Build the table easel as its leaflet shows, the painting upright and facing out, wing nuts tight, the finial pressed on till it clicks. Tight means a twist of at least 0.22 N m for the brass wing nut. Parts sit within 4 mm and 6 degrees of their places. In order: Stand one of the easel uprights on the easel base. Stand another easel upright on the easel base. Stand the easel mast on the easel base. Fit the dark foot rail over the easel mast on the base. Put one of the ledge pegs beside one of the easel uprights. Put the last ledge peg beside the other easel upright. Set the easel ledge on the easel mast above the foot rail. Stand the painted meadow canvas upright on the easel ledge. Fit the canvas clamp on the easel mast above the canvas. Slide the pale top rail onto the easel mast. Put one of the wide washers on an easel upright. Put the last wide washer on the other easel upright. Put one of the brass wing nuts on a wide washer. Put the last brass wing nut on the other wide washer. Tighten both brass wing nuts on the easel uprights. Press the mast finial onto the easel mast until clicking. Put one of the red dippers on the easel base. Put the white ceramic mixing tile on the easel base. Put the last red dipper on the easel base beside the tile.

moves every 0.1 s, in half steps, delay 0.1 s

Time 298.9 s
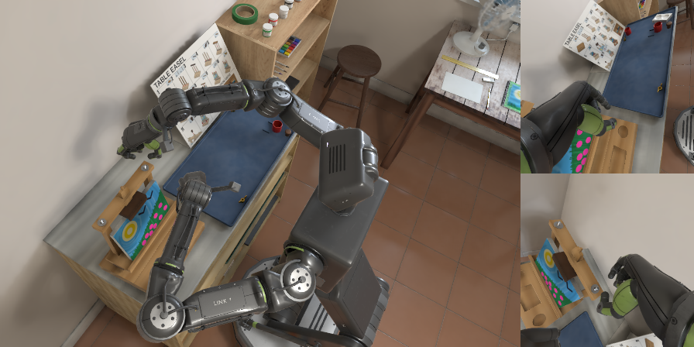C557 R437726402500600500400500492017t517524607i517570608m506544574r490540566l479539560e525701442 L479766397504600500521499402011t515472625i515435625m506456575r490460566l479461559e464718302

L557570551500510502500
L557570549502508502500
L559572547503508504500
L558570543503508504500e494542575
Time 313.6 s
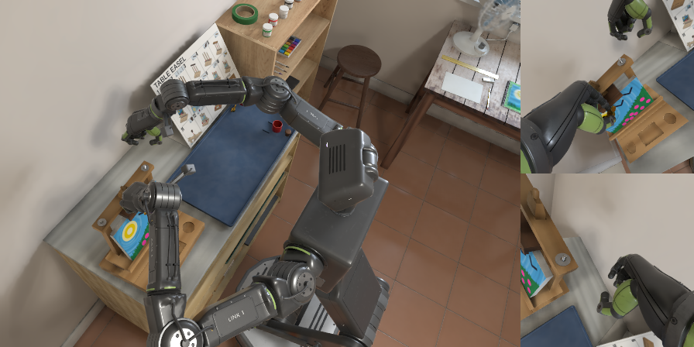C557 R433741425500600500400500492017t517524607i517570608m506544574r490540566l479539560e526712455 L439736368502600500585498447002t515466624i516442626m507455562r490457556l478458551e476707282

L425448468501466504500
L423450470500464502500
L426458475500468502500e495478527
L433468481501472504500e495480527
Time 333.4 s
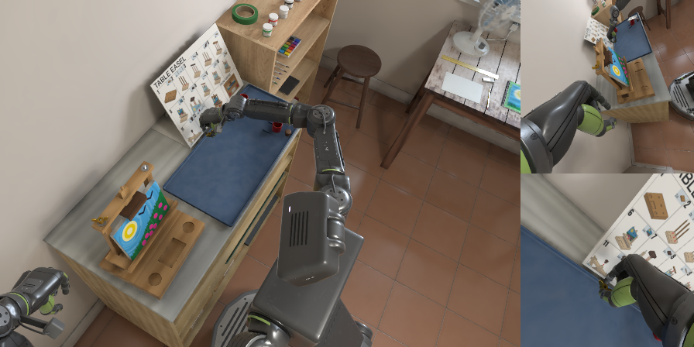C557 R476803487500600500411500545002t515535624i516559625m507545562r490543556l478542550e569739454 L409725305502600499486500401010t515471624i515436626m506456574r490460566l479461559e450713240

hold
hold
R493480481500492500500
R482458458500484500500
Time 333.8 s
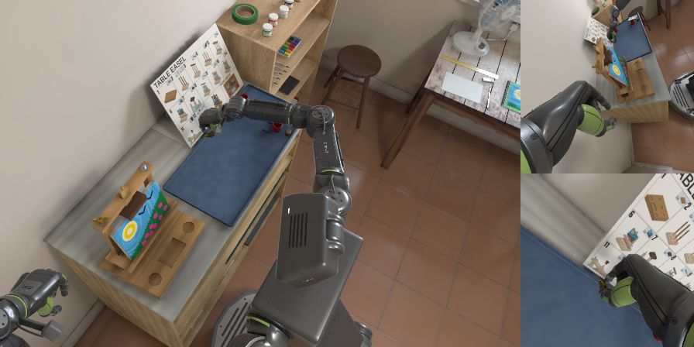C557 R476803487500600500410501544002t515535624i516559625m507545562r490543556l478542550e569739454 L409725305502600499486500401010t515471624i515436626m506456574r490460566l479461559e450713240

R476442443500478500500
R473436433500474500500
R469430430500472500500
R468428426500470500500
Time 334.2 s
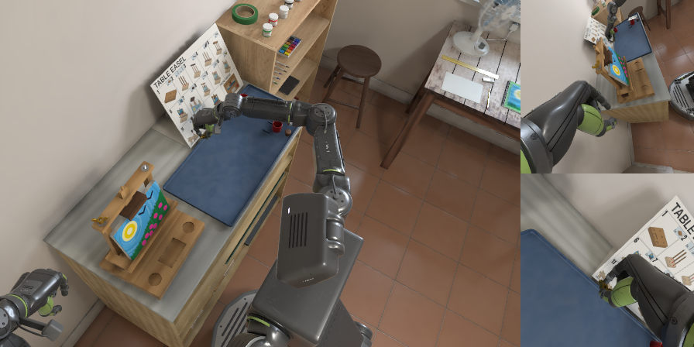C557 R470790474500600500404500528002t515535624i516559625m507545562r490543556l478542550e567735454 L409725305502600499486500401010t515471624i515436626m506456574r490460566l479461559e450713240

R468428426500470500500e474476499 Le498502502
R466428428500470500500e471474498
R468428428500470500500e465476497
R468428428500470500500e463478495
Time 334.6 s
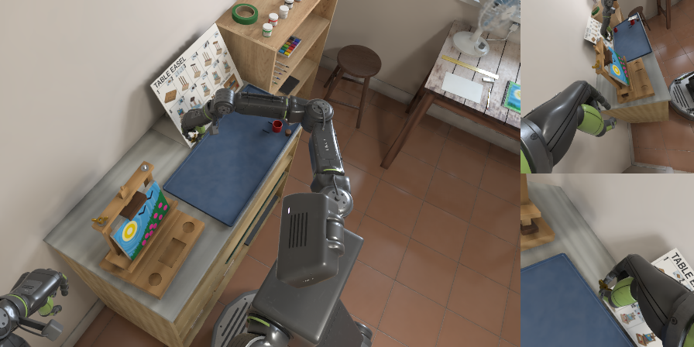C557 R462774457500600500400500505002t515535624i516559625m507545562r490543556l478542550e561730454 L409725305502600499486500401010t515471624i515436626m506456574r490460566l479461559e450713240

R468428428500470500500e455476492
R468428428500472502500e452472490
R470430427500472500500
R468428428500470500500
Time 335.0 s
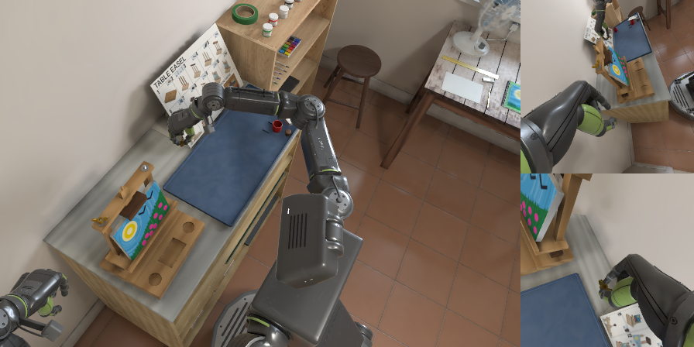C557 R455759441500600501402500482002t515535624i516559625m507545562r490543556l478542550e551724452 L409725305502600499486500401010t515471624i515436626m506456574r490460566l479461559e450713240

R468428428500470500500
R468428428500470502500
R468428428500470502500
R468428428500470500500e433460462
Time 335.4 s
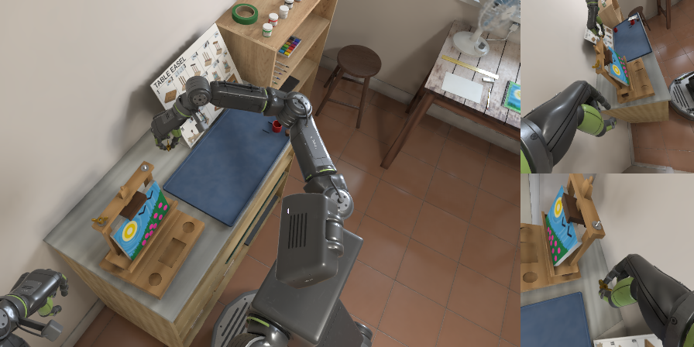C557 R447743425499600501408500460002t515535624i516559625m507545562r490543556l478542550e538718446 L409726305502600499486500401010t515471624i515436626m506456574r490460566l479461559e450713240

R469428430500472500500
R471430429502472502500
R473436433500472502500
R476448441500476500500
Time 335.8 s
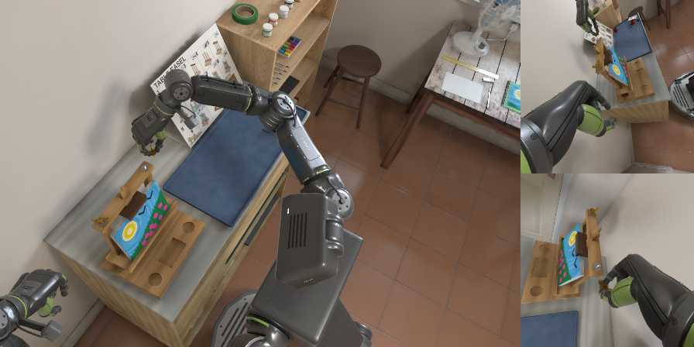C557 R440728409499600502420500440002t515535624i516559625m507545562r490543556l478542550e524710436 L409726305502600499486500401010t515471624i515436626m506456574r490460566l479461559e450713240

R485480462500484500500
R494510483500492500500
R502522498
R504518501
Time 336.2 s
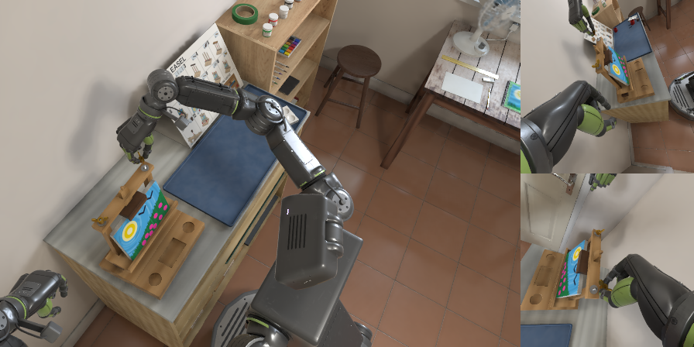C557 R437726401499600501427500432002t515535624i516559625m507545562r490543556l478542550e520710432 L409726305503600499486500401010t515471624i515436626m506456574r490460566l479461559e450713240

hold
R504502499
hold
R502498500
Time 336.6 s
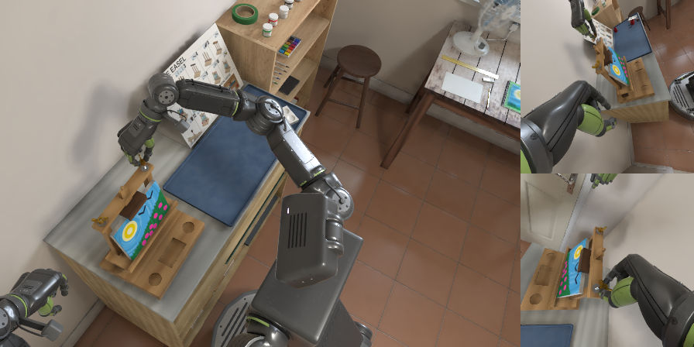C557 R437728401499600501427500432002t515535624i516559625m507545562r490543556l478542550e520710433 L409725305502600499486500401010t515471624i515436626m506456574r490460566l479461559e450713240

hold
hold
hold
hold
hold
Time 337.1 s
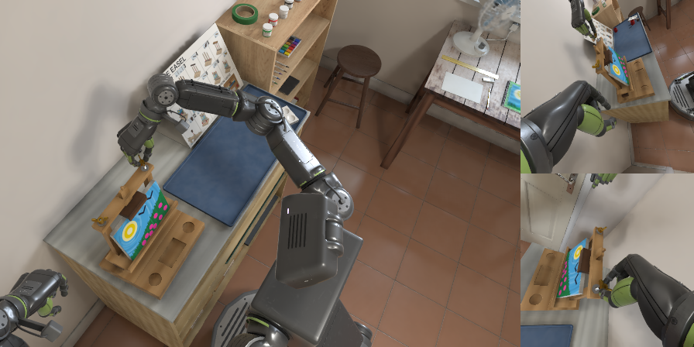C557 R437728401499600501426500432002t515535624i516559625m507545562r490543556l478542550e520710433 L409726305502600499486500401010t515471624i515436626m506456574r490460566l479461559e450713240

R506498503
hold
hold
hold
R506500499
